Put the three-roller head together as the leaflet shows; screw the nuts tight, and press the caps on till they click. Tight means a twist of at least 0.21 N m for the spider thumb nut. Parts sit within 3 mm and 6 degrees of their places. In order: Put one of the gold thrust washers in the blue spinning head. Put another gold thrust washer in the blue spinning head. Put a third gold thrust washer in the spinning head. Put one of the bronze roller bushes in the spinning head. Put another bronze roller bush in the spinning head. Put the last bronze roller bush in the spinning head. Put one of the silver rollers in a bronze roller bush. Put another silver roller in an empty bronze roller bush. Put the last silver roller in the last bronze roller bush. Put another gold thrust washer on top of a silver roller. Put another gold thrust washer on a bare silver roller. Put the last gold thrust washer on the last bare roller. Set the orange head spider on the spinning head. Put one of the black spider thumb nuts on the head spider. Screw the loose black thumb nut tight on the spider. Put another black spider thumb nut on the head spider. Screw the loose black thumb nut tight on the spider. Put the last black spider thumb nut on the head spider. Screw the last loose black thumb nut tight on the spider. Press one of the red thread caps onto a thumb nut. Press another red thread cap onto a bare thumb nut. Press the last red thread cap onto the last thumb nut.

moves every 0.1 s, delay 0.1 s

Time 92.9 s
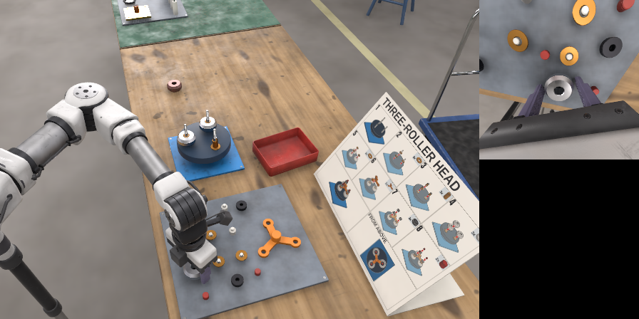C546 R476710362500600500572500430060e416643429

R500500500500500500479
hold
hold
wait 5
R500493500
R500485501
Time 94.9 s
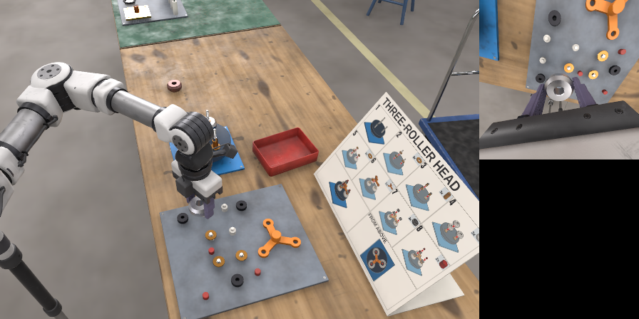C546 R479686392500600499572500430051e399633434

R505483555
R505484555
R505484556
R505485556
R505487556
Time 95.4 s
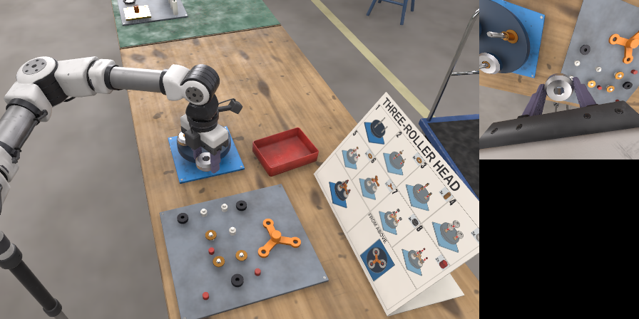C546 R482678420500600499572500430051e393630435

R505490555
R505493550
R504495543
R503497530
R502499520
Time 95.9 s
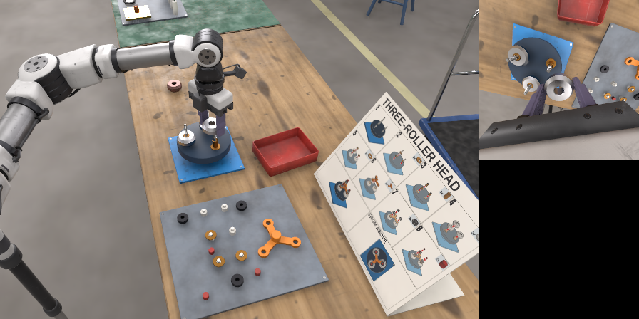C546 R484673446500600499572499430051e396628434

R501499509
R501499503
hold
hold
hold
hold
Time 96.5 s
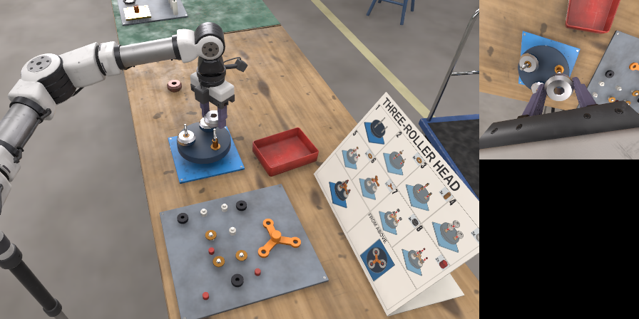C546 R485673451500600500572500430051e397628434

hold
R500507500
R500514500
R499517500
R499514500
R499515500
R500517500
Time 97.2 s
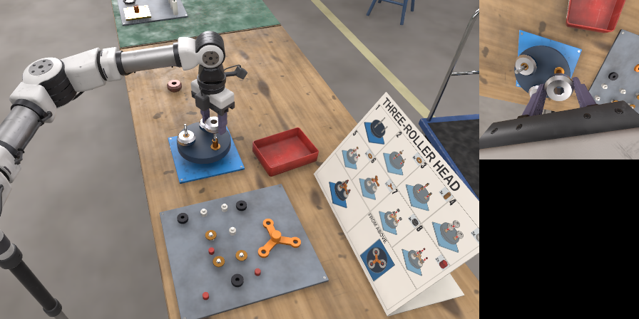C546 R485679451500600500572500430051e396631434

R500518500
R500518500
R500519500
R500521500
R500519500
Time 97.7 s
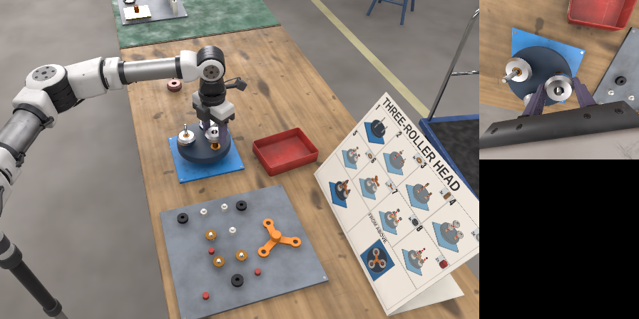C546 R485689451500600500572500430051e396635435

R500515500
R500508500
hold
hold
hold
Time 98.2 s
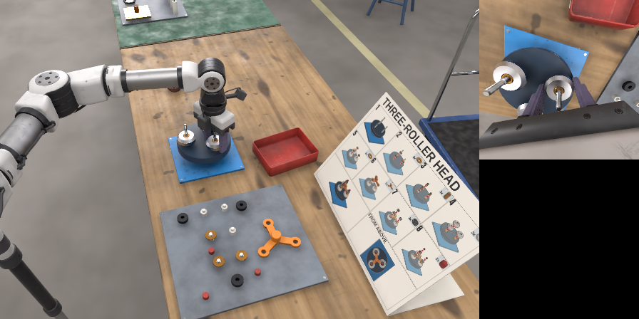C546 R485695451500600500572500430051e396639435

hold
hold
R500499500500500500514
R500499500500500500510
hold
hold
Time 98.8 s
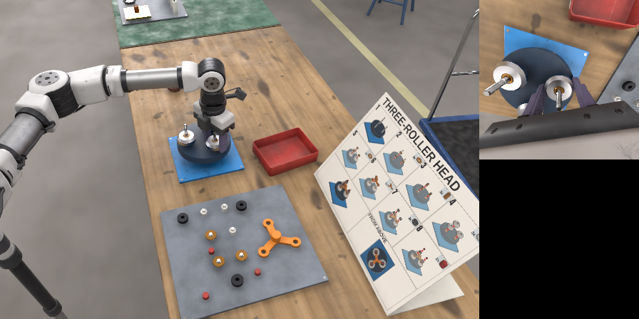C546 R485695451500600500572500430058e396639435

hold
hold
R500496500
R500488500
R500474500
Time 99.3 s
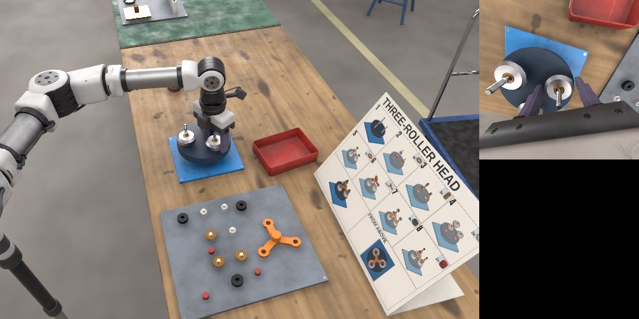C546 R485694451500600500572500430061e396638435

R500461499
R500455491500500500475
R500456479e500481498
R500470465e498488499
R500489454e497496500
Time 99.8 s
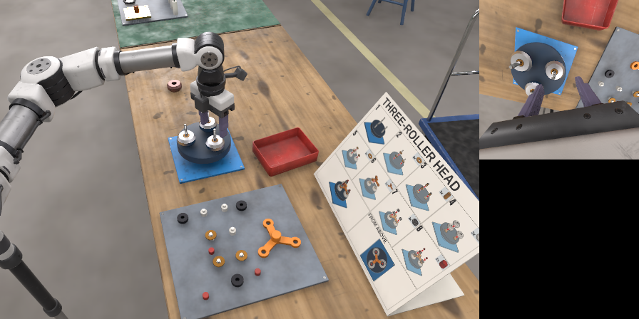C546 R485675446500600500572500430060e396630434

R500506448e497503501
R500518447
R500524449
R500527450
R500528451
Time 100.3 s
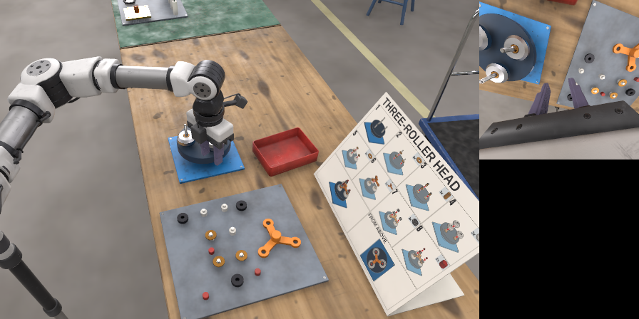C546 R484681421500600500572500430036e395631434

R500528451
R500528451
R500528452
R500526455
R500523461
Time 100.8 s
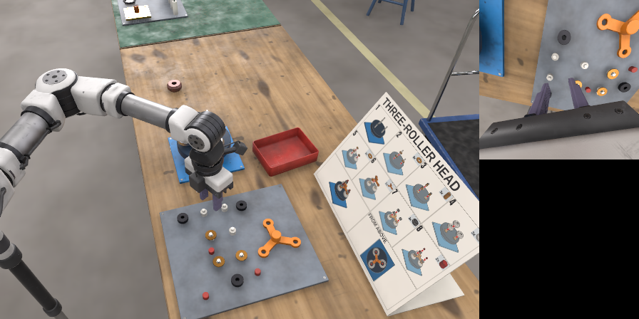C546 R484695396500600500572500430036e401637434

R500517469
R500512479
R500507488
hold
hold
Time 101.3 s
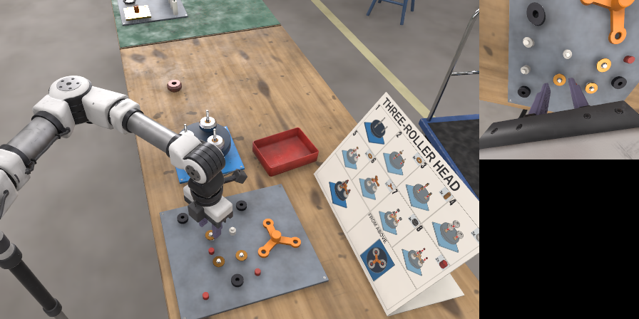C546 R484702384500600500572500430036e407641432

R500500500
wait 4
R500507500
R500514500
R500516500
R500513500
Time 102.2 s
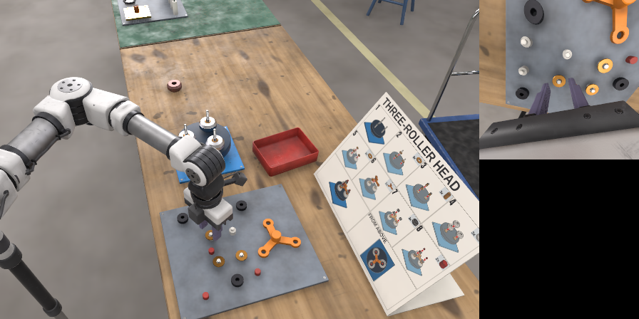C546 R484704384500600500572500430036e407642432

R500508500
hold
hold
R500500500500500500479
hold
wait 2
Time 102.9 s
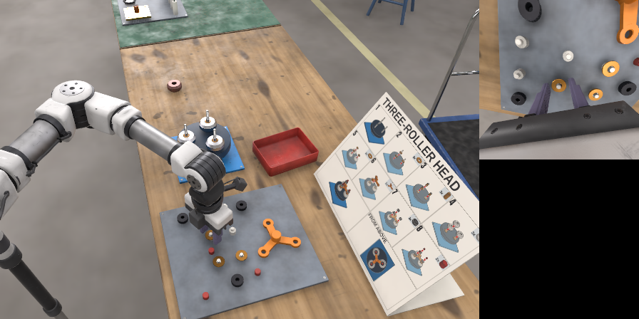C546 R484708384500600500572500430036e407644432

hold
hold
hold
hold
R500493500
R500485501e498496501
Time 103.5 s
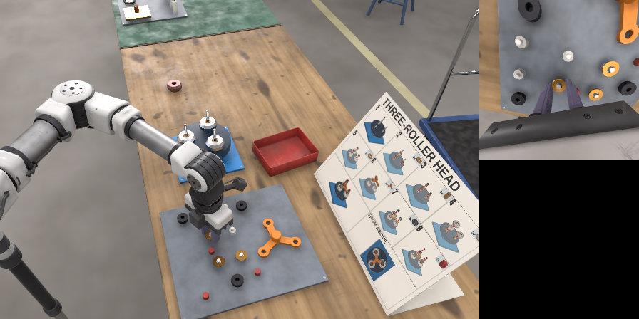C546 R484708384500600500572500430025e407644432

R500472503e498489501
R500463507e497485502
R499459519
R497461533
R496468545500499500500
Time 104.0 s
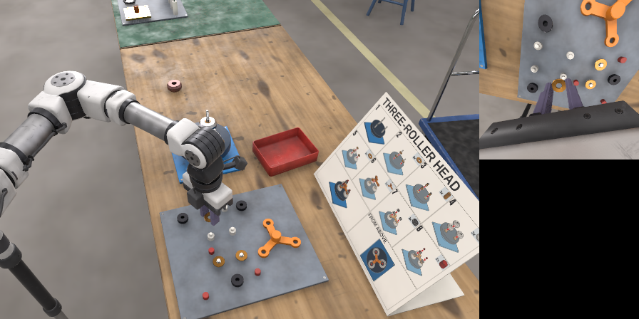C546 R484692389500600500572500430025e406638433

R496473550
R496477553500499500500
R497477553500499500500
R496478553500498500500
R496479553
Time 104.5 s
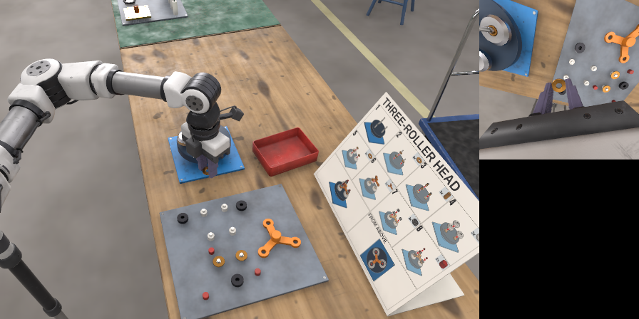C546 R482679415500600499573499432025e395631435

R496482554501498500500
R496485555
R496489556501498500500
R496492557
R496496557500498500500
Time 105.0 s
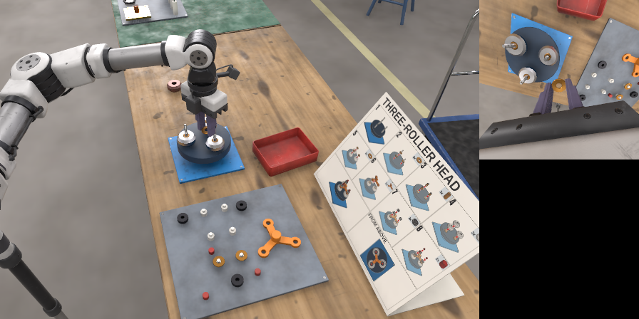C546 R480671442500600499575499434025e391628435

R497498556
R497500550
R497500543501499500500
R498501531
R499501520
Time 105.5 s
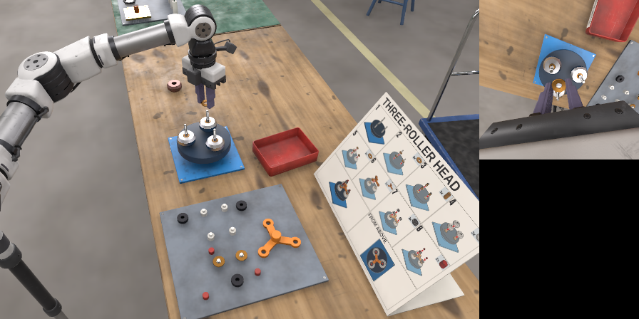C546 R479670467500600499576499435025e396627434

R500501509
hold
hold
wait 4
R500507500
R500514500
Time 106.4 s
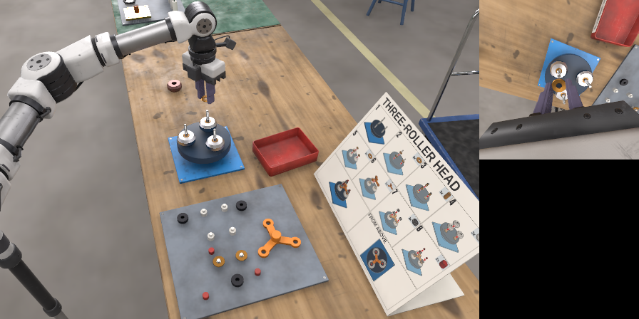C546 R479670471500600499576499435025e398627434

R499521500
R499521500
R500519500
R500515500
R500515500
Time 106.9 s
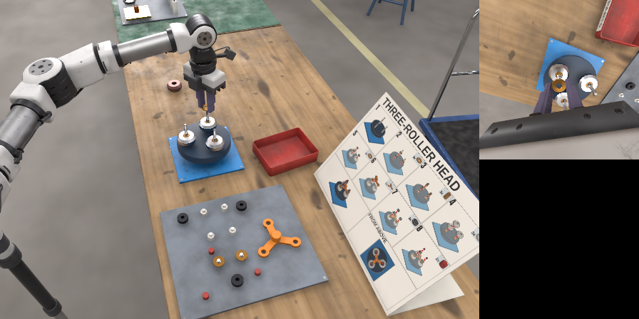C546 R478679471500600499576499435025e396631434

R500516500
R500518500
R500517500
R500514500
R500511500
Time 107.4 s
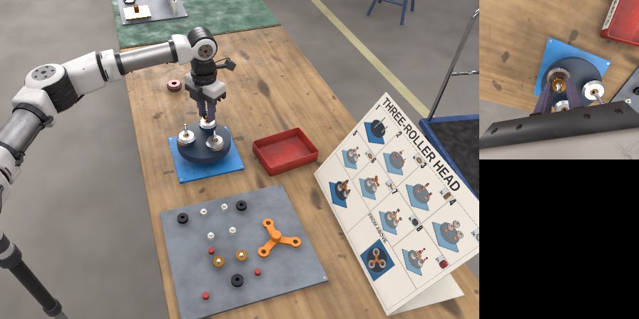C546 R478687471500600499576499435025e396635435

hold
R499503500
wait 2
R500500500500500500515
R500500500500500500512
hold
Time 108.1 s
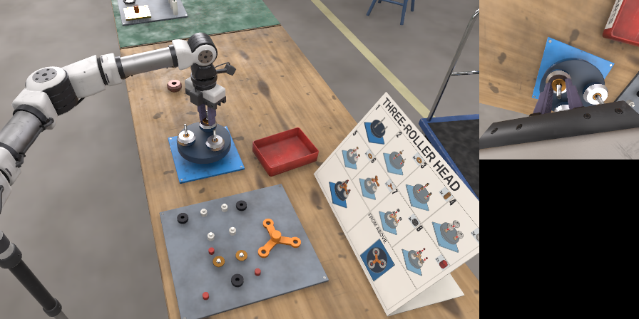C546 R479690471501600500576499435025e396636435

hold
hold
hold
R500495500
R500486500e502496500
R501473496e500490499
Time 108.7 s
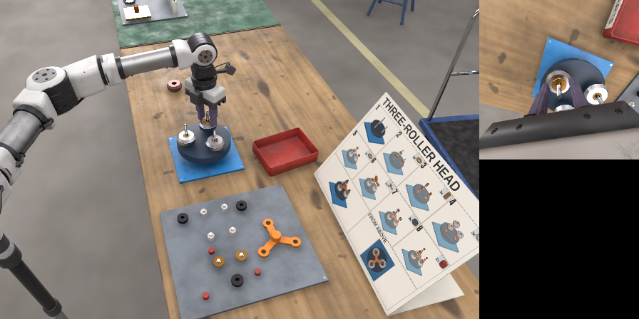C546 R479690471501600500576499435037e396636435

R502461490e502483499
R505460477
R510470462
R513485449500501501500
R514496444
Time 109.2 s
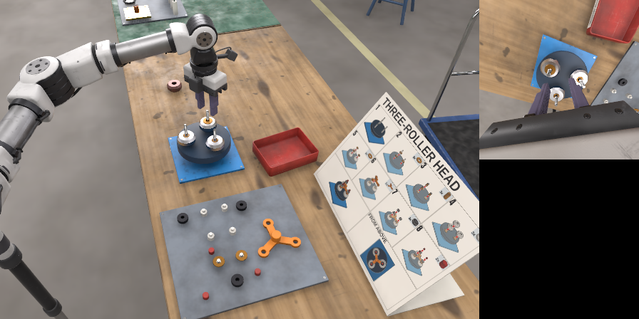C546 R480674462501600500576499435037e395629434

R514503443
R514507443499501500500
R515510444
R514514444500502500500
R514518445
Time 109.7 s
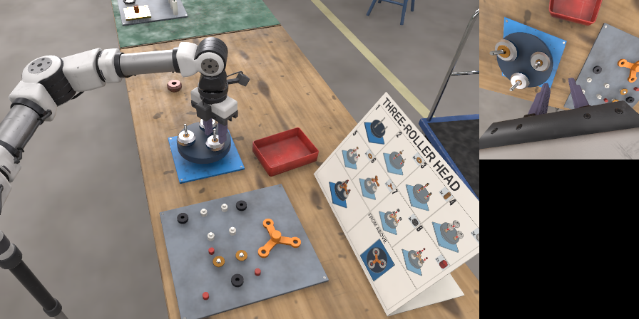C546 R487675434500600500575500434037e398629434

R513520446499502500500
R514522447
R514523448499502500500
R513523448
R513523448e527513492
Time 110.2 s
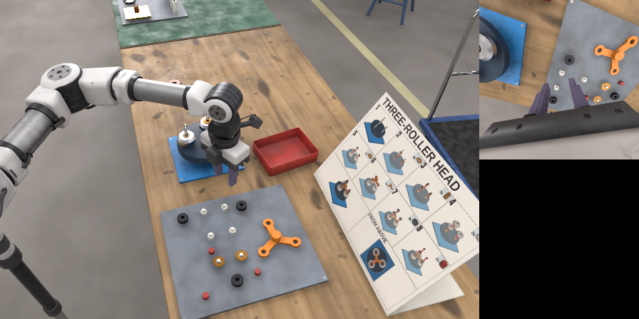C546 R494685407500600500573500432037e407633432

R513524448500501500500e530516490
R514524448e532515488
R513522451e530509488
R511519456e526508487
R508515466500501499500e521507489
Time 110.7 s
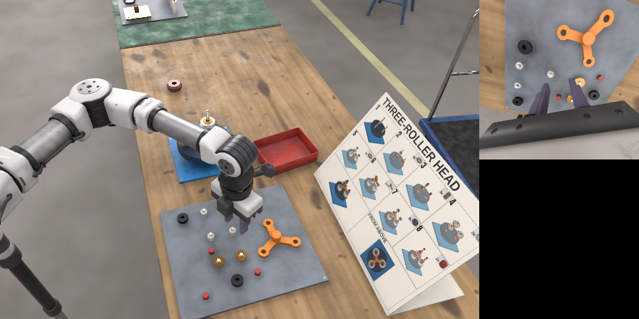C546 R500697381499600500572500431037e422639427

R506510476e516507493
R503506486
hold
hold
hold
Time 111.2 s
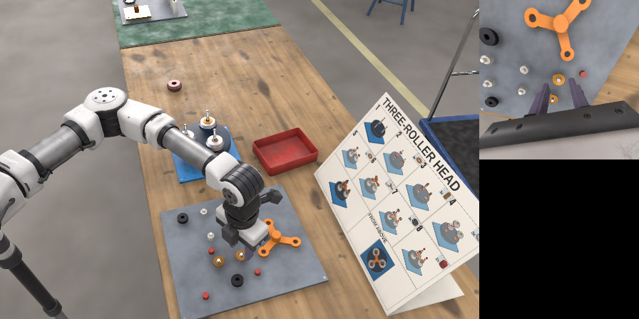C546 R502701370500600500572500431037e429642423

hold
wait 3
R501507500
R501514500
R500517500
R500514500
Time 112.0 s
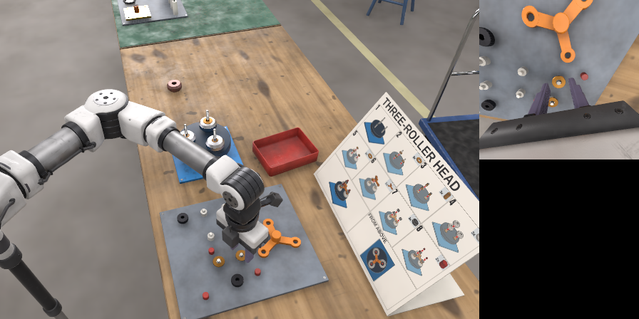C546 R503705371500600500572500430037e429643423

R500508501
hold
hold
R500500500500500500479
hold
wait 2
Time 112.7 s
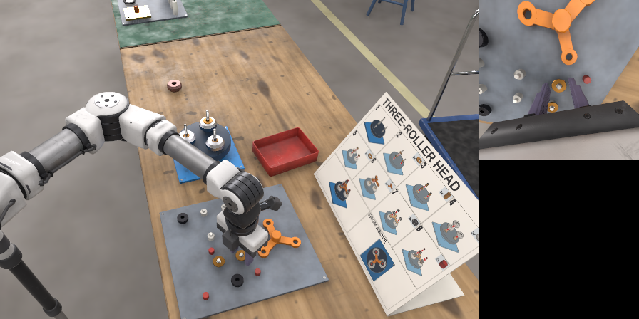C546 R503708371500600500572500430037e429645423

hold
hold
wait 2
R500492500
R500484500
R498470503
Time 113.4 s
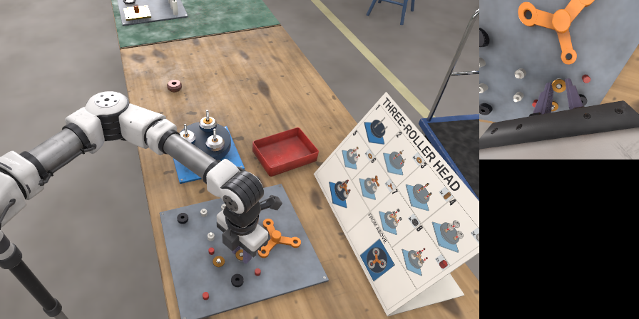C546 R503706371500600500572500430025e429644423

R495462509
R489461523
R483467537
R479474547
R477480551
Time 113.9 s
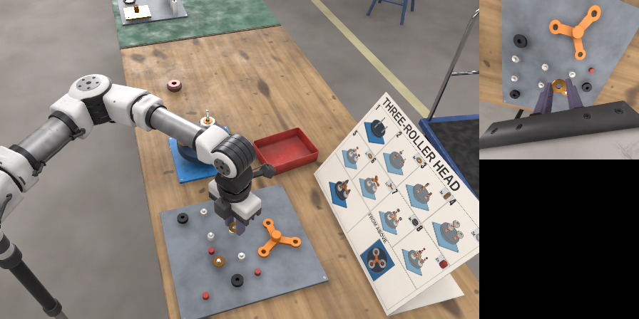C546 R498689381500600500572500430025e422636427

R476483552
R475484553e462497511
R476483553
R476484553
R476484552
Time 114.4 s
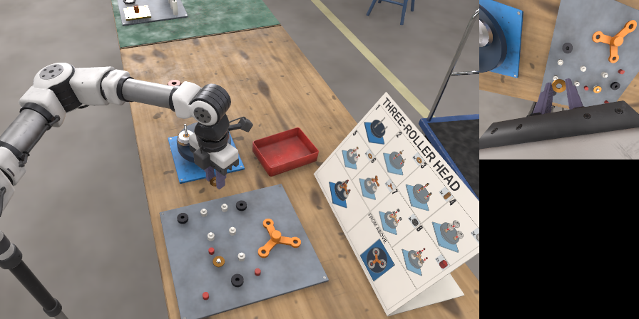C546 R486680407500600499572499430025e402633433

R476484552
R476484552
R476485553
R475488553e476489500
R476491553e478483498
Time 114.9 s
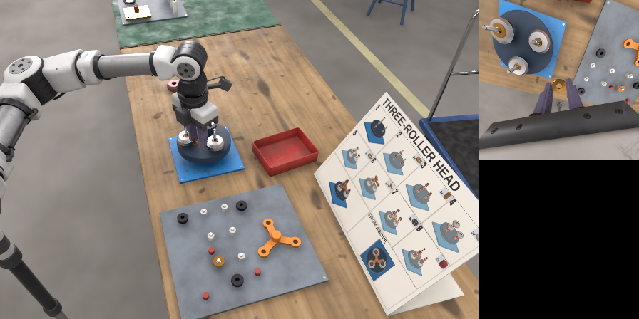C546 R474673434500600499572499430025e386630435

R478494548e483486498
R481497541
R487498530
R491499520
R496500510
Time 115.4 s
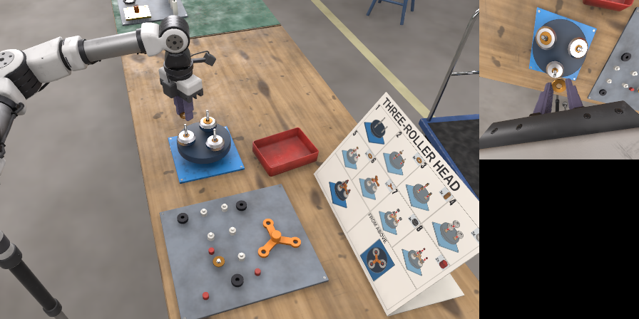C546 R465670454501600499572499430025e378626435

R498500503
hold
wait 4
R500507500
R500515500
R500521500
